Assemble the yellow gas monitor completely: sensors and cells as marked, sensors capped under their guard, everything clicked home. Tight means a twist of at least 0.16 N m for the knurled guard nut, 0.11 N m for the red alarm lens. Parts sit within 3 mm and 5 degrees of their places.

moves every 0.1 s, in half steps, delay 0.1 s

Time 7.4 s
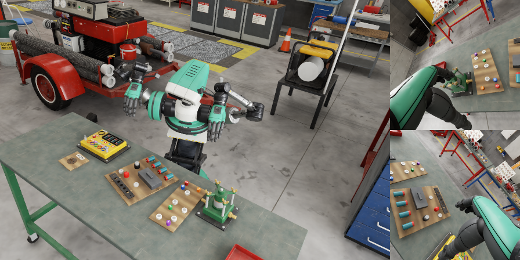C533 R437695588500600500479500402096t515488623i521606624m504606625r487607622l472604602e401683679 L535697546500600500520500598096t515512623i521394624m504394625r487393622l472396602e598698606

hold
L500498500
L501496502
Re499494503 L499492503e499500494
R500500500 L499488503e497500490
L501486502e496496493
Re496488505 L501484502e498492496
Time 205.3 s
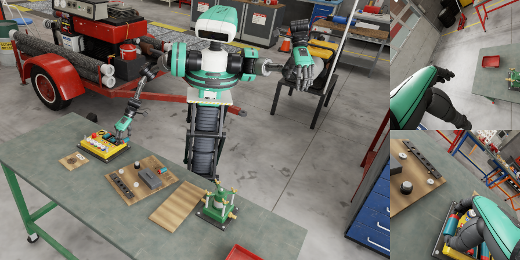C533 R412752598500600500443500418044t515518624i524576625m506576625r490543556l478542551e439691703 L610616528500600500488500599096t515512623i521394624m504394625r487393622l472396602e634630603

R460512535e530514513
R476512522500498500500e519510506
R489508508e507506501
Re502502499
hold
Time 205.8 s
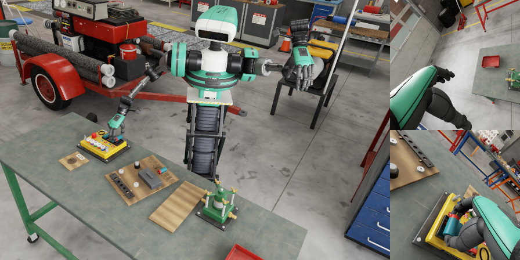C533 R404754604500600500446499416044t515518624i524576625m506576625r490543556l478542551e444693706 L610616528500600500488500599096t515512623i521394624m504394625r487393622l472396602e634630603

hold
hold
R503506501
R503510501
R500512500498500501500
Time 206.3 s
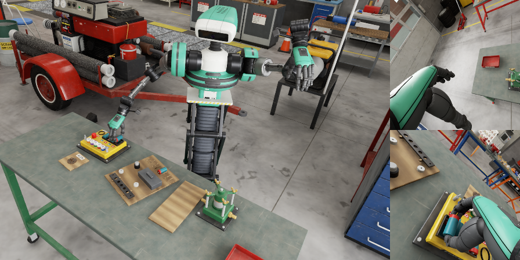C533 R404756605500600500446500416044t515518624i524576625m506576625r490543556l478542551e444694705 L610616528500600500488500599096t515512623i521394624m504394625r487393622l472396602e634630603

R500512500
R500512500
R500512500
R500508500
R501504502
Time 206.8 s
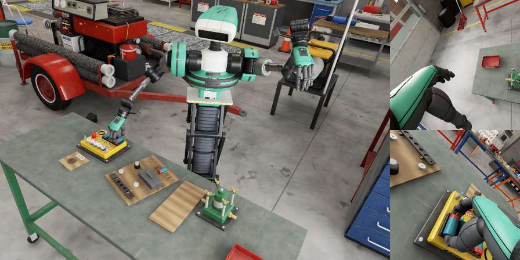C533 R404758604499600499446499416044t515518624i524576625m506576625r490543556l478542551e445695705 L610616528500600500488500599096t515512623i521394624m504394625r487393622l472396602e634630603

hold
R502504504
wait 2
R502500504t501511499i499494500m500494499
R502498504t500499500i500499500m500499500
R501498502i500501500m500501500
Rt500498500i500501500m500501500
Rt500498500i500502500m500502500
R501498502t500497500i500502500m500502500
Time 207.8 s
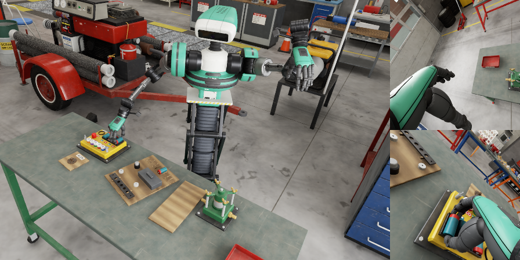C533 R404758605499600499446499416048t515516624i524579626m506579626r490543556l478542551e445695705 L610616528500600500488500599096t515512623i521394624m504394625r487393622l472396602e634630603

Rt500495500i500505500m500504500r500498504l500499503
R500494500m500504500r500499503
R500482500i500502500m500502500r500498507l501498506
R498472496i500499500r500500504l500499504
R491474487m500499500r500500504l500500503
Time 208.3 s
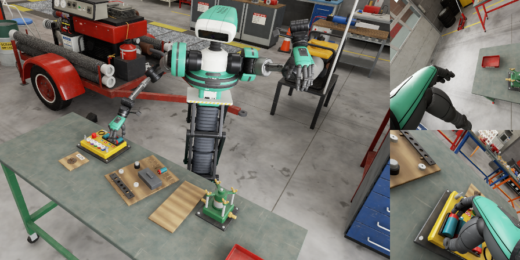C533 R405756605499600499446499416057t515512624i524584626m507583626r490541561l478540555e445694706 L610616528500600500488500599096t515512623i521394624m504394625r487393622l472396602e634630603

R482480476r500500502l500500502
R474490460r500500502
R469500451
R477508467r500499501l501500501
R493514488r500499501
